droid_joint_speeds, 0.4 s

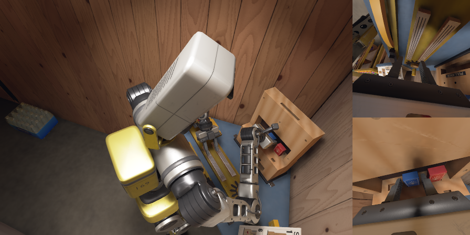R joints 38 13 -51 98 -4 -80 -126, 568 -65 180, 78 -4 -62, -5 -100 0, 50. L joints 6 24 -28 115 58 -83 -53, 318 41 84, -3 -64 -77, 100 -5 0, 44. Torso joints 474. Base. Camera -68 -329 1018, 27 55 -79, 89 -45 -1

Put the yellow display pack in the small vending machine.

[-0.14, -0.01, 0.00, 0.40, -0.27, -0.55, 0.28, 0.55, 0.00, 0.00, 0.00, 0.00, 0.00, 0.00, 0.00, 0.60, 0.000, 0.000, 0.000, 0.000]
